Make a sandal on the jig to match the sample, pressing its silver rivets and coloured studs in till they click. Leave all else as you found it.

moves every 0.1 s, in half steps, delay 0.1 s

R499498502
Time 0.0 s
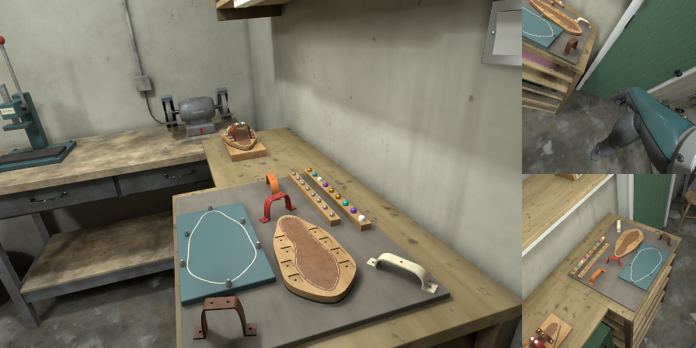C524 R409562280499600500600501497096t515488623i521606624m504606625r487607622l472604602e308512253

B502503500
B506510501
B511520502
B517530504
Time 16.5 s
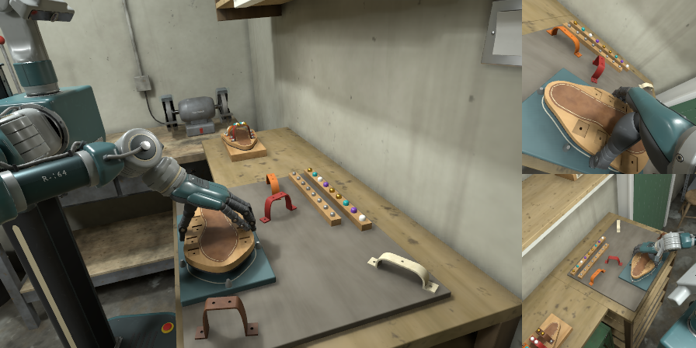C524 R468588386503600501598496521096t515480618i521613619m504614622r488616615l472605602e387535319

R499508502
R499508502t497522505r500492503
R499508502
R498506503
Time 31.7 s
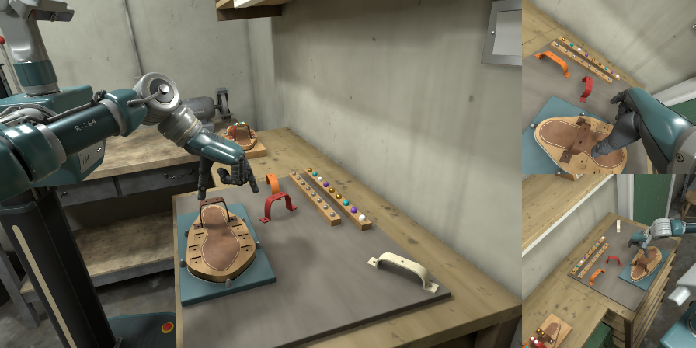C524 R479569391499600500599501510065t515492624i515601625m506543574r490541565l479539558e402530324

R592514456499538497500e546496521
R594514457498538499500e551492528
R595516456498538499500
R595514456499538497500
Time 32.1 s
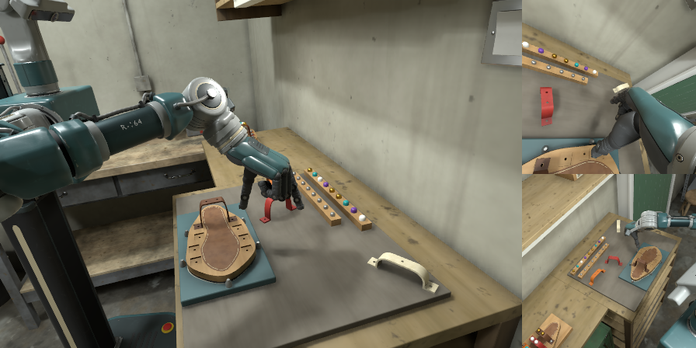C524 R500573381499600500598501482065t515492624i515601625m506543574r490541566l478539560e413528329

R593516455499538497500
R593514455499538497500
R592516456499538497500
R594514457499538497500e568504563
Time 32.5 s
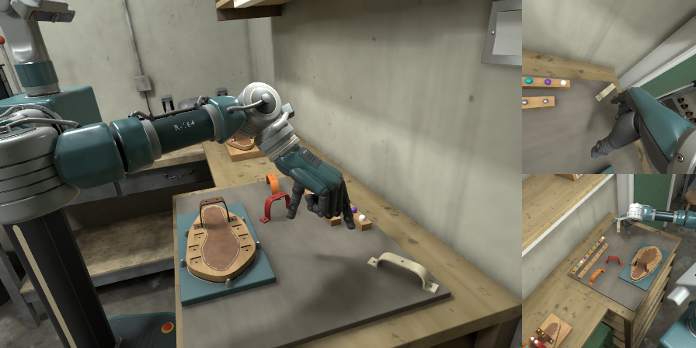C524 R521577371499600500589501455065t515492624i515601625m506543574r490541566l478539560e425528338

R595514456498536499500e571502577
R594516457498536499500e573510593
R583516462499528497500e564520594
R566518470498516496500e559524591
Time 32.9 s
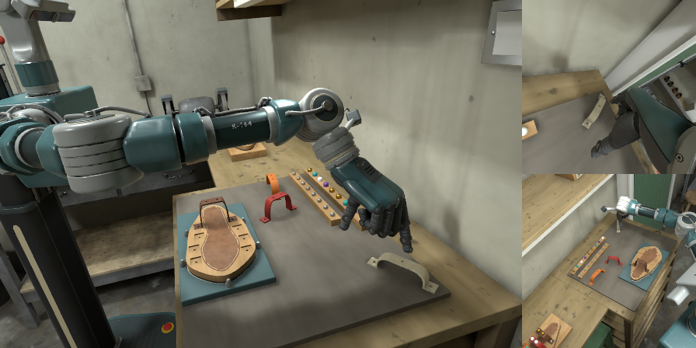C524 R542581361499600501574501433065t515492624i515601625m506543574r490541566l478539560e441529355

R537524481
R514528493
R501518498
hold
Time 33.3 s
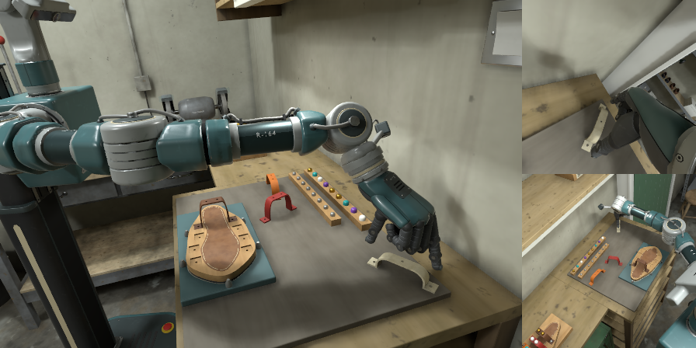C524 R550586357500600500571500430065t515492624i515601625m506543574r490541566l478539560e448534368

hold
hold
R499510502
R500520500
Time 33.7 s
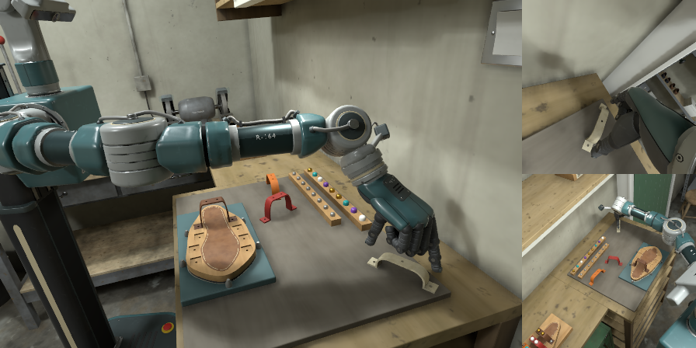C524 R550587357500600500571500430065t515492624i515601625m506543574r490541566l478539560e448534367

R501528503500498500500
R501528503
R499524502
R496514502
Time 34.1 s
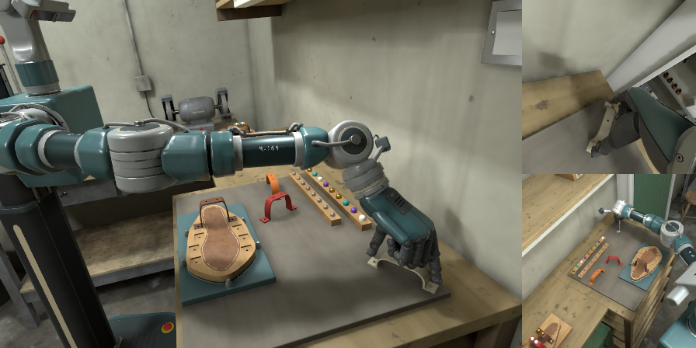C524 R551593357500600500572500430065t515492624i515601625m506543574r490541566l478539560e449537369

R494506501
hold
hold
Rt500502500i500499500
Rt500508500i500493500
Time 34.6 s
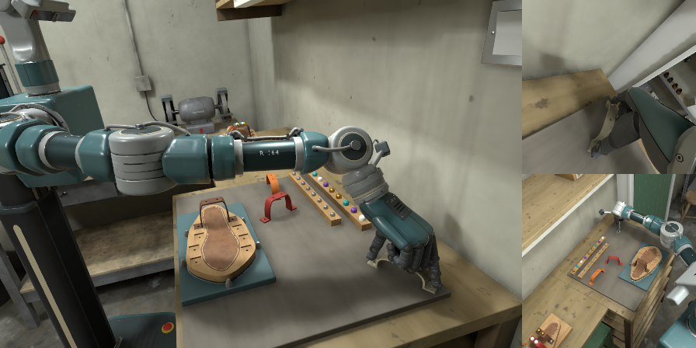C524 R551595357500600500572500430065t515492624i515601625m506543574r490541566l478539560e449538369

Rt500511500i500489500
Rt500511500i500489500
Rt500502501i500498501m500500499
Rt500506501i500494501m500500497r500500497l501501498
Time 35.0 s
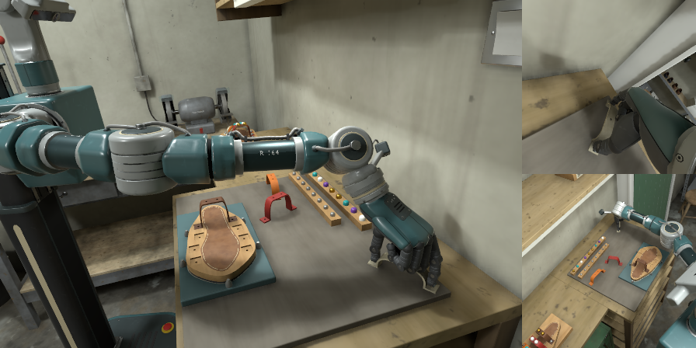C524 R551595357500600500572500430053t515500624i515593625m506543574r490541566l478539560e449538369

Rt500507501i500493501
Rt500508501m500500497r500500497l501500497
Ri501493501m500500497r500500497l500500498
Rm500500497l500500498
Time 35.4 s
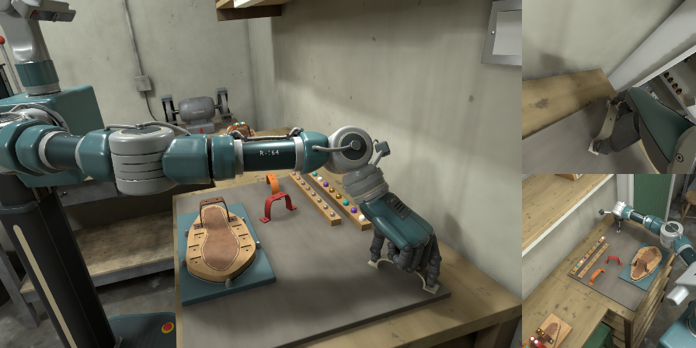C524 R551595357500600500572500430053t515500625i515593626m506543571r490541563l479540557e449538369

Rm500500497r500500497l500500498
Rm500500497l501501498
Rm500500497r500501497l500501498
hold
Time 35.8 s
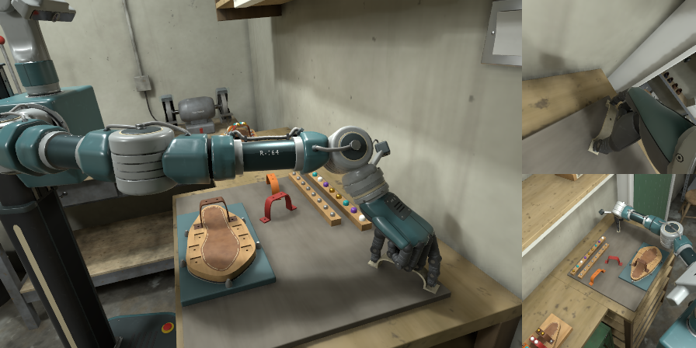C524 R551595357500600500572500430053t515500625i516593626m506543567r490541559l479540554e449538369

R493500503m500500497r500501498l500500498
hold
R494498501m500501498r499501498l500501498
hold
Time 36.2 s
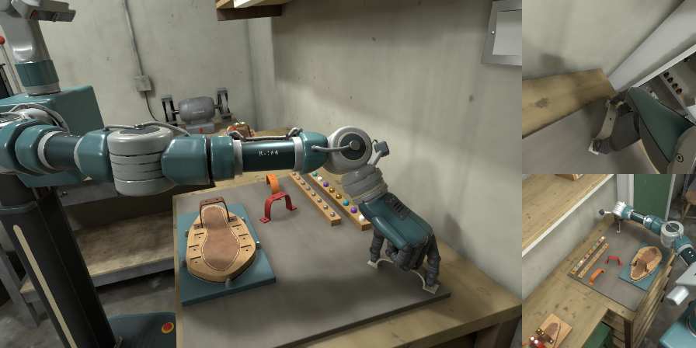C524 R551595357500600500572500430053t515500625i516593626m506544563r490542557l478541552e449538369

hold
R496494502
R496486502
R496472502
R492456504500498500500
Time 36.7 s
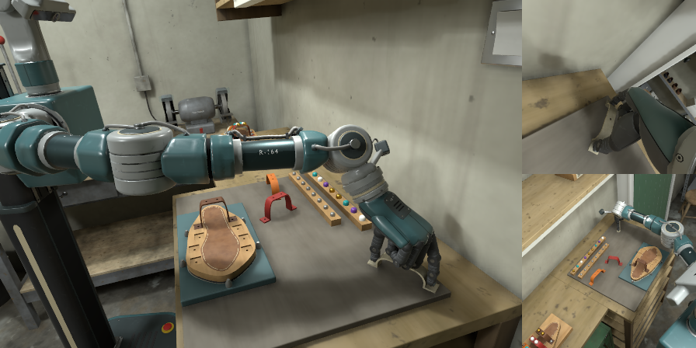C524 R551594357500600500572500430053t515500625i516593626m506544563r490542556l478542551e449538368

R474440506503490499500
R451432508503480499500e453462423
R428446507506472499500e437468404
R411468514507466500500e425488401
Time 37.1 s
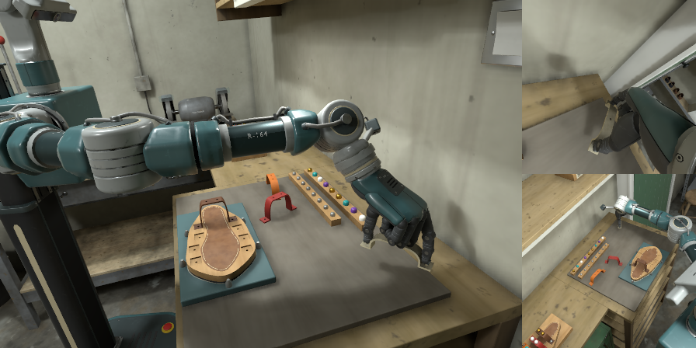C524 R546582358500600501577500436053t515500625i516593626m506544563r490542556l478542551e443532359

R402486516507462500500e414498406
R398494518508460498500t501507500i499492500m500501500r500501500
R396496519508460498500
R397494517507460500500
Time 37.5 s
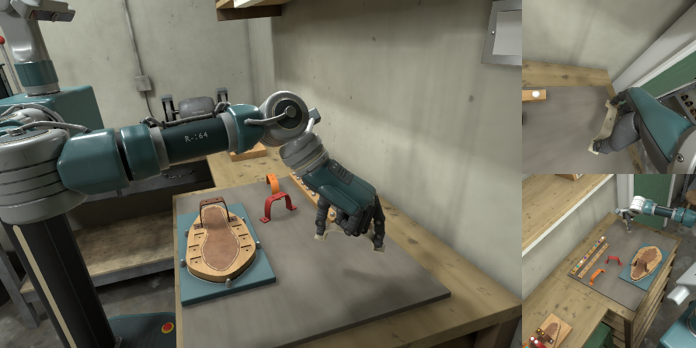C524 R526577361501600506591502459054t516500625i515593626m506545563r490542556l478542551e425530338

R397496517507462500500
R398496518507462500500
R397496517507460500500
R398494518510460500500
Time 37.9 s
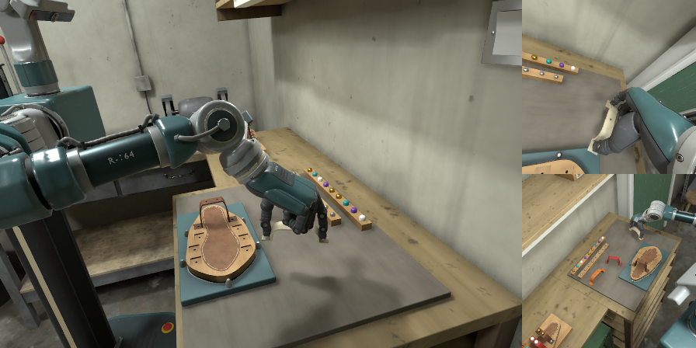C524 R504576364500599511599502487054t516500625i514593625m506545563r490543556l478542551e405533325

R398496518510460500500
R399498517507460500500t499508501i501493501
R412512516504470501500
R432528515504480501500
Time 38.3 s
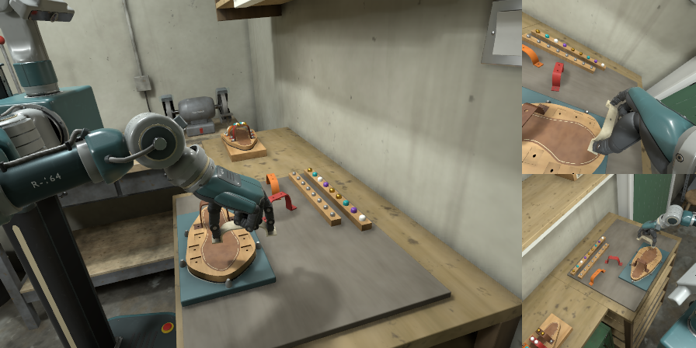C524 R482575368497599516599501516054t516500625i515593625m506545563r490543556l478542551e386536319

R460540509
R485542504
R496528502
hold
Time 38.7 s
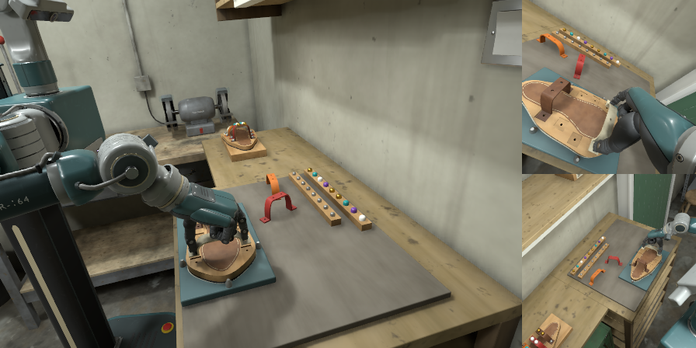C524 R472583369495598517597501525054t515500625i515593626m506545563r490543556l478542551e378538318

hold
hold
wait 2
R502500501
hold
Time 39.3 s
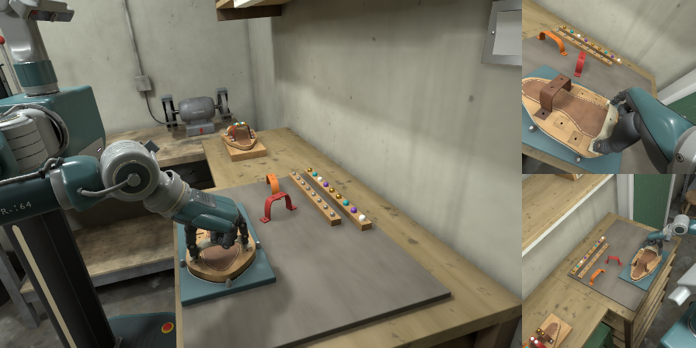C524 R472584369495598517597501525054t515500625i515593626m506545563r490543556l478542551e378538318

hold
hold
R498502503
R497506505
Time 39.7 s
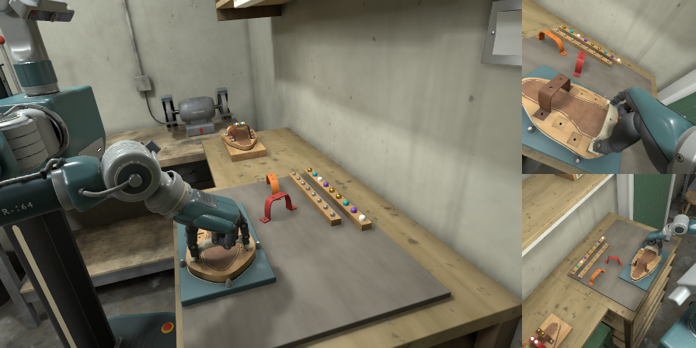C524 R473584369495598517597501525054t515500625i515593626m506545563r490543556l478542551e378538318

R498508503498500499500
R497506501
R498504499498500499500
R498502499494500498500
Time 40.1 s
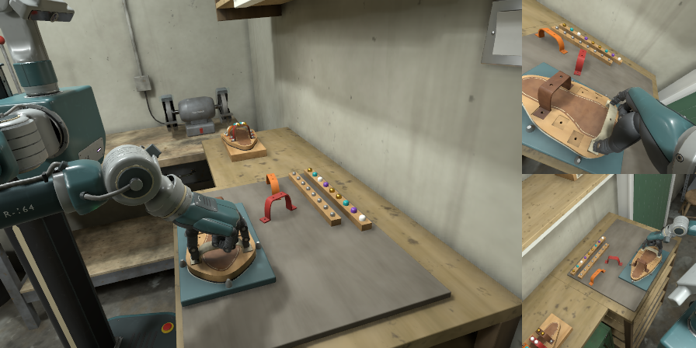C524 R472586369495598517597501525054t515500625i515593626m506545563r490543556l478542551e378538318

R498502503485500497500
R497502508477500494500
R497502508479500495500
R497502508486500495500
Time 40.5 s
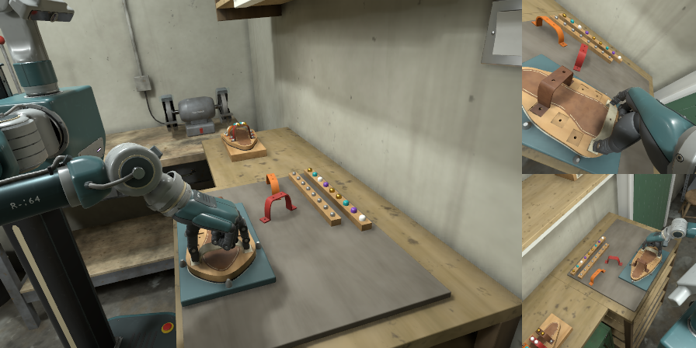C524 R472587369498600505597501525054t516500625i515593626m506545563r490543556l478542551e379538318

R498500506492500497500
R498500503
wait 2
Rt500504501i500496501
Rt500499500i500499500
Ri500501500
Rt500498500i500502500
Rt500498500i500502500
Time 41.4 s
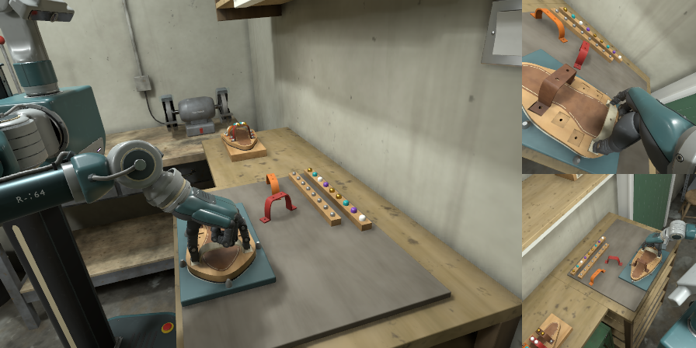C524 R472587370499600500597501525056t515498625i515595625m506545563r490543556l478542551e380538318

Rt500497500i500502500
Ri500502500
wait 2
Rt500499500i500501500m500500501
Rt500497499i500504499m500499503r500499501l500500501
Rt500495499i500506499m500498507r500499502
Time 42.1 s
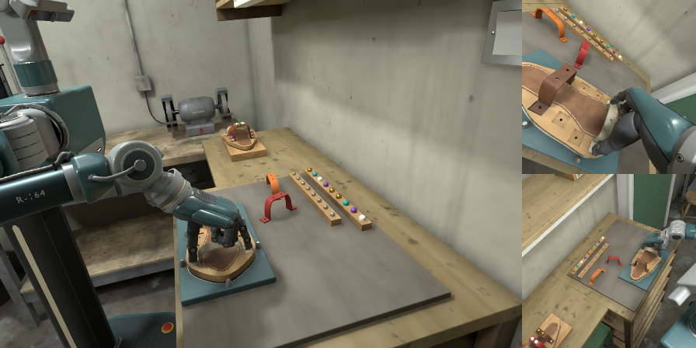C524 R472587370499600500597501525062t515495625i515599625m506545563r490543556l478542551e380538318

Rt500494499i500506499m500498508r500499505l500499503
Rm500499508r500498508l501499505
Rm500500505l501498507
Rt500499500r500501503
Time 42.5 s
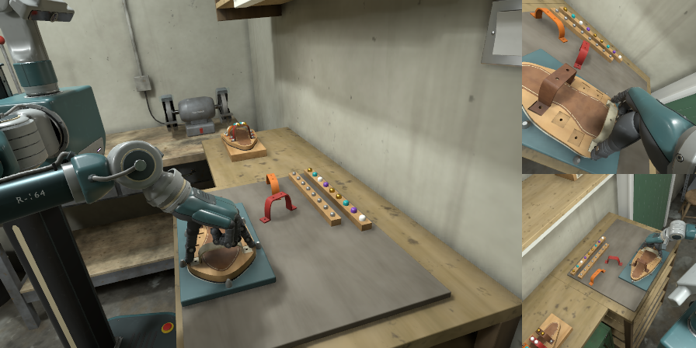C524 R472587370499600500597501525069t515489623i515604624m506543573r490540563l478540555e380538318

Ri500502499r500500502
hold
R498496503
R498482503
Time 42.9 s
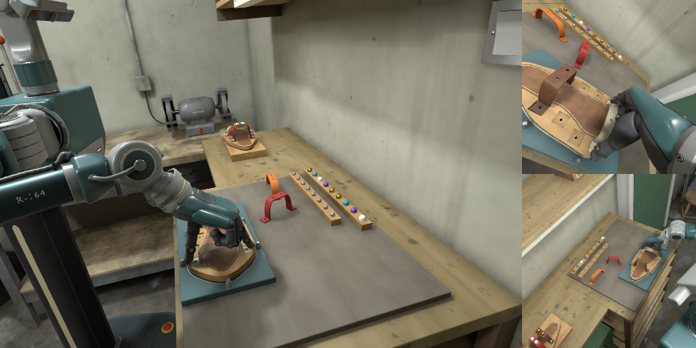C524 R472587370499600500597501525069t515488623i515602625m506543574r490540566l478539559e380538318

R498464503t500507501i500498500
R499448504t500512501i500492500
R502438508500498500500t500514500i500490500
R507440522500494500500t500512495i500493498
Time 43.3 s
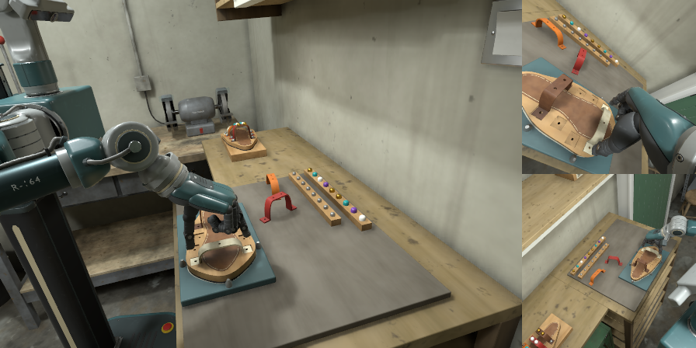C524 R473578370500600500597500525056t515498624i515594626m506543574r490540566l478539559e381537319

R515452534500490500500t500511489i500492490e536486507
R525468548500486500500t501512484i501488482e550482512
R530480559500484500500t501510487i501490485e558482515
R535492567500480500500t501511493i501491492
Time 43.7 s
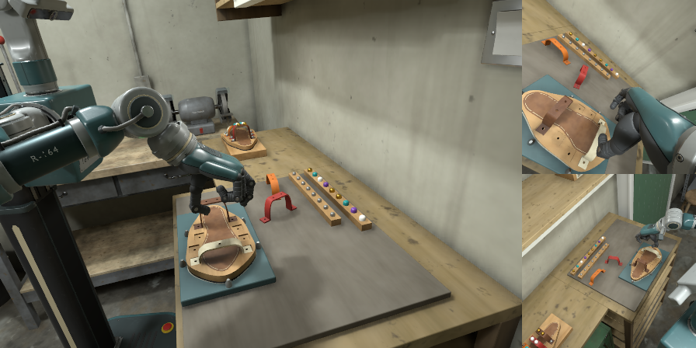C524 R477570378499600500594501533032t516514611i516579612m506543574r490540566l478539559e389534320

R536500572498478499500t500510497i501490498
R537506573498478499500t501511499i501489499
R537506573500478500500i501492500
R537508573501478498500t501505500i501495500
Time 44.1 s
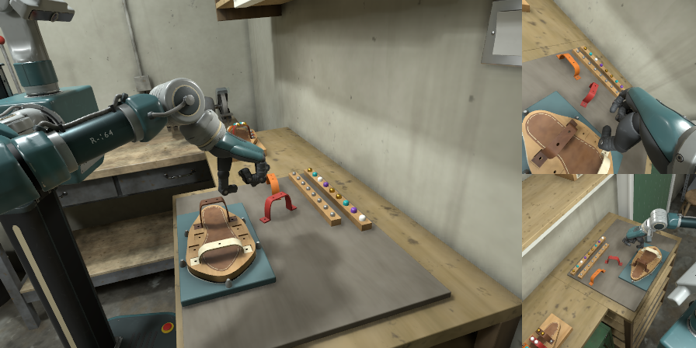C524 R486570393499600499588501548013t517527606i517567607m506543574r490540566l478539559e404532325

R537508573501478498500t500503500i500496500
R536508572500478500500t499495500m500500499e564492541
R537508573498478499500t500498499i501495498m500500497r500500497l500500498
R537506573499478497500t500502500i500499500m500501500r500500501l501500500
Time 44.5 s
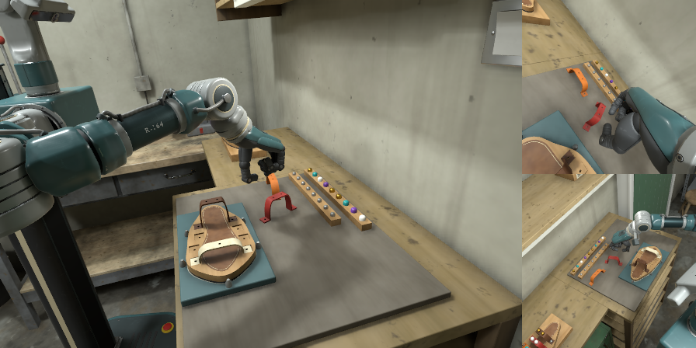C524 R494572409499600500578501562010t517528606i518563608m506543574r490540566l478539559e419530333

R537506573501476498500r500500501
R536508572501476498500t500499500i500500501l500500501
R536508572501478498500t500501499i500497499m500500499r500500499l500500499
R537508573500478500500t500501500i500501500m500500501r500500501l500500501
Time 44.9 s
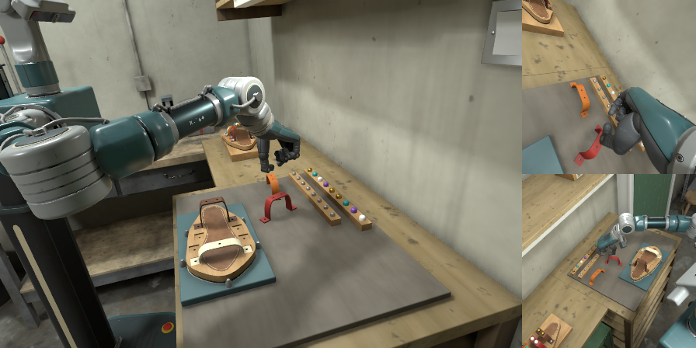C524 R503574425500600500566500575008t517530606i518562608m506544574r490540566l479539559e432531344

R537508573500478500500m500500501r500500501l500500501e552502566
R537512571499478497500
R536514568499478497500
R531524562500482500500r500500499
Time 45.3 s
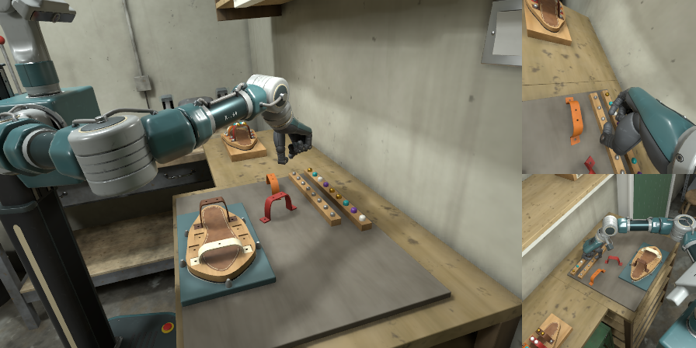C524 R512577440500600499552500585007t517531606i518563608m506544574r490540567l478539560e443532359

R525532553500486500500
R517540538501490498500
R513544528501494498500
R507538514
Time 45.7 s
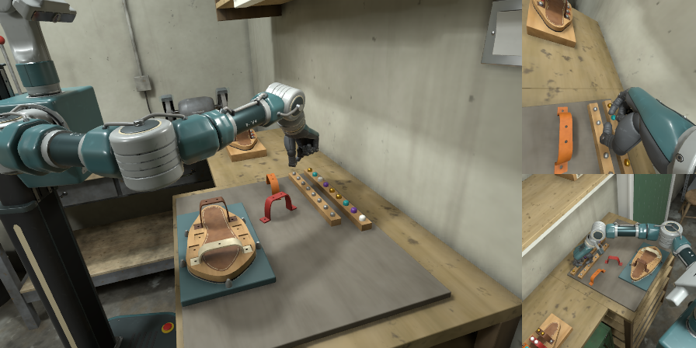C524 R517584450499600500543500590007t517531606i518563608m506544574r490540566l478539560e450537371

R501530506
R496516502
hold
hold
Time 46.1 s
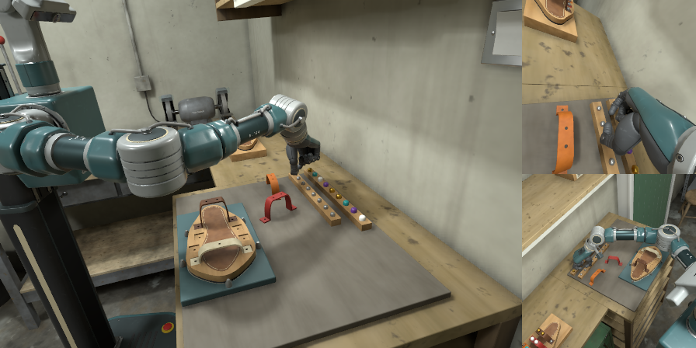C524 R518590452500600500543500590007t517531606i518563608m506544574r490540566l478539560e450541373

R499506502
R500512500e502500504
R497516501
R497516501
